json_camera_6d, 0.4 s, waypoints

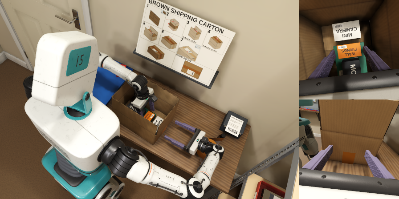R 122 166 1334, -82 -37 43, 56 -67 49, 100. L -11 87 1372, 14 65 75, -55 68 -49, 86. Base. Camera 1293, 9 -53 -84
{"right": {"position": [0.122, 0.166, 1.334], "rotation": [-0.110, -0.642, -0.759, 0.562, -0.670, 0.485], "gripper": 0.100}, "left": {"position": [-0.011, 0.087, 1.372], "rotation": [0.823, 0.341, -0.454, -0.549, 0.680, -0.485], "gripper": 0.086}, "base": [0.000, 0.000, 0.000]}

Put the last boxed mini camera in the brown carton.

{"right": {"position": [0.122, 0.166, 1.334], "rotation": [-0.109, -0.642, -0.759, 0.561, -0.670, 0.487], "gripper": 0.100}, "left": {"position": [0.003, 0.002, 1.238], "rotation": [0.816, 0.348, -0.460, -0.559, 0.675, -0.482], "gripper": 0.086}, "base": [0.000, 0.000, 0.000]}
